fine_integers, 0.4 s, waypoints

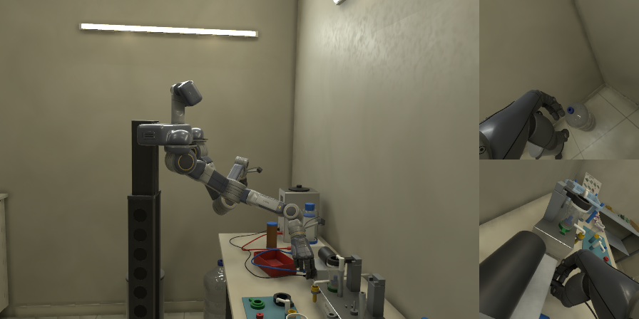R 584 -329 50, 14 1 -99, 9 -100 0, 9, tips 15 33 124, 24 56 125, 6 57 124, -10 43 56, -22 42 51. L 320 477 175, 0 -1 -100, 4 -100 1, 24, tips 15 -27 125, 24 -66 125, 6 -66 125, -10 -40 66, -21 -39 59. Base. Camera 353 -1737 622, -3 99 -10, 100 3 2
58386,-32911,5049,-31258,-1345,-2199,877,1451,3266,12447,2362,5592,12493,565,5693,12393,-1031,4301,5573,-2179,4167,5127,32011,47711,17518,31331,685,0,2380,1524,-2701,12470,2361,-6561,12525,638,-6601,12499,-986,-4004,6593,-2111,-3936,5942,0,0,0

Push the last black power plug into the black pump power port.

59259,-32597,5035,-31225,-1415,-2350,0,2369,7693,9988,1858,3338,11355,458,3754,11233,-1067,4256,5590,-2137,4162,5138,32090,47731,17474,31335,685,-21,2363,1498,-2675,12471,2363,-6555,12527,637,-6595,12502,-992,-4083,6579,-2081,-3941,5948,-6,-3,-3
